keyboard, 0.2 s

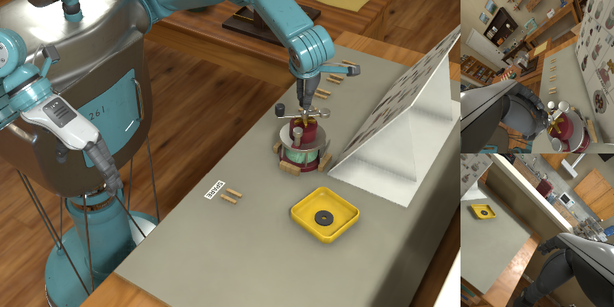R -247 629 641, 0 100 0, 83 0 -55, 96, tips 15 -12 123, 21 106 124, 4 106 125. L 141 760 982, 0 100 0, 2 0 -100, 17, tips 15 -31 125, 24 -63 125, 6 -63 126. Base. Camera 944, -2 68 73, 100 3 0

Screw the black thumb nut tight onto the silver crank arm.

L> x15
